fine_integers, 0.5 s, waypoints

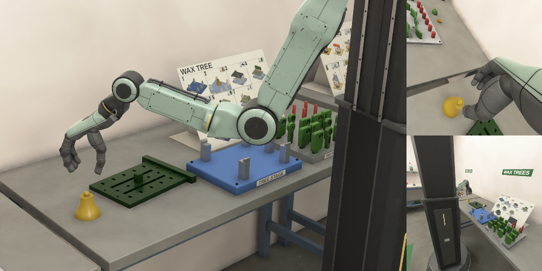R 541 -404 121, 0 1 -100, 73 -68 0, 54, tips 20 19 149, 27 92 150, 5 93 150, -16 93 145. Base. Camera 1060 1113 863, -47 -80 -38, -87 50 2
54078,-40421,12081,-28770,-12463,-53,5406,1956,1929,14869,2710,9234,14992,533,9254,14984,-1605,9328,14546,0,0,0

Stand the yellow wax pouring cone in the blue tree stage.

54277,-40186,7763,-29623,-10463,36,5418,1971,1916,14869,2708,9197,15016,532,9250,14988,-1608,9311,14543,6,0,-2
